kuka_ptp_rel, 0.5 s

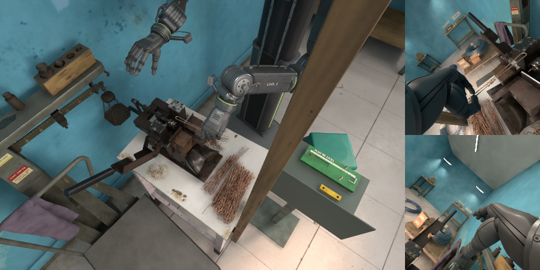R joints 12 29 -37 119 -17 -42 47, 539 -83 374, 64 19 -74, 71 21 67, 81, tips 13 -10 103, 18 89 104, 3 90 105, -11 90 102, -24 88 86. L joints 8 13 -19 108 -2 -78 34, 506 164 248, 1 -5 -100, -98 -19 0, 0, tips 15 -29 90, 16 -46 92, 5 -37 55, -8 -35 49, -18 -35 44. Torso joints 944. Base. Camera 785 436 925, -34 -37 -87, -72 70 -2

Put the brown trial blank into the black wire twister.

L: PTP_REL {A1 -0.60, A2 -0.09, A3 -0.39, A4 -7.55, A5 2.39, A6 9.79, A7 -1.35}
